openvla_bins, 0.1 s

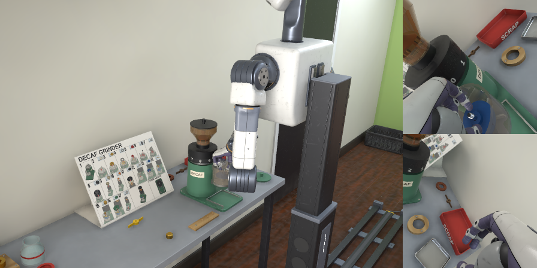R 237 -84 2127, -3 93 36, -100 -5 7, 26, tips 15 26 124, 24 67 125, 7 67 125, -10 40 66, -21 39 60. L 101 162 1855, -2 94 35, 66 28 -70, 12, tips 15 -31 124, 15 -71 125, 6 -45 64, -10 -42 57, -22 -41 52. Base. Camera 961, 3 -93 -36

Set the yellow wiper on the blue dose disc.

128 128 128 128 128 128 71 128 128 128 128 128 128 128 128 128 128 128 128 128 128 128 128 117 124 128 128 128 56 128 128 128 128 128 128 128 128 130 128 128 129 128 128 129 128 128 128
